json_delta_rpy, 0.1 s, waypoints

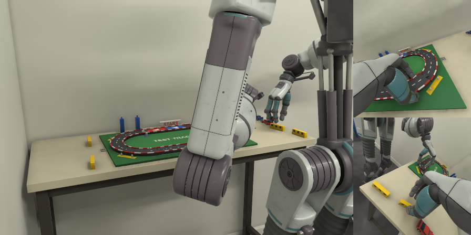R 520 -281 49, 0 0 -100, -29 96 0, 31, tips 21 32 153, 30 83 154, 6 84 155. L 435 47 26, 18 -13 -97, -94 -32 -14, 48, tips 21 -22 153, 29 -90 155, 5 -90 155. Base. Camera -653 627 418, 91 -33 -25, -34 -94 -1

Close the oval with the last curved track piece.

{"right": {"position": {"x": 0.6, "y": -0.8, "z": 0.6}, "grip": 0.25, "thumb": {"thumb_x": -0.1, "thumb_y": 0.8, "thumb_z": -0.5}, "index": {"index_x": 0.0, "index_y": -0.7, "index_z": 1.0}, "middle": {"middle_x": 0.0, "middle_y": 0.1, "middle_z": 0.3}}, "left": {"position": {"x": 3.4, "y": 0.2, "z": -4.3}, "rotation": {"roll": 0.4, "pitch": 4.3, "yaw": 1.3}, "grip": 0.28, "thumb": {"thumb_x": 1.2, "thumb_y": -11.8, "thumb_z": -1.0}, "index": {"index_x": 0.0, "index_y": 8.1, "index_z": -1.0}, "middle": {"middle_x": 0.7, "middle_y": 5.0, "middle_z": -1.3}}, "base": {"forward": -0.4, "left": 0.3, "turn_left": 0.0}}
